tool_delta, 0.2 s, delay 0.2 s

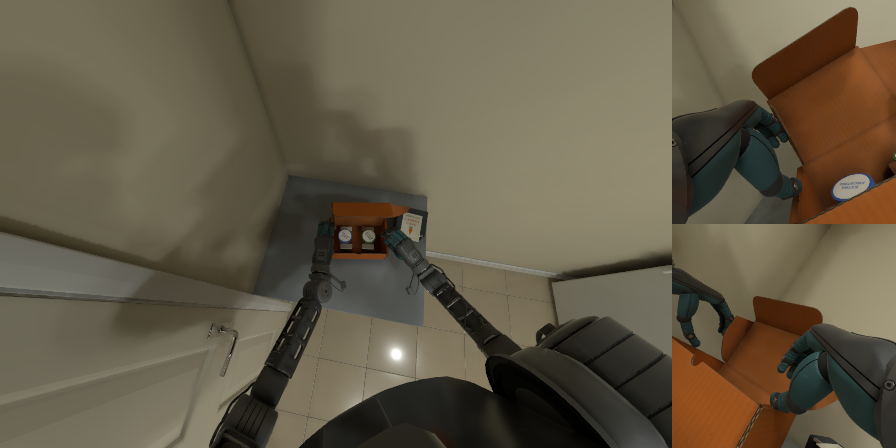R 187 797 264, -56 50 67, -31 -87 39, 29, tips 15 26 124, 21 70 126, 4 70 125, -13 70 121. L -20 787 284, 11 63 77, -2 77 -63, 54, tips 15 -13 124, 21 -82 125, 4 -82 126, -12 -83 122. Base. Head -24 68. Camera 912, 0 93 38, 100 0 0

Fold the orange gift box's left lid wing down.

R492515482501500500526t497475501m500499500r500500500 L500505504499500500501t500501500i501501499m500500500r500500500 B500500500
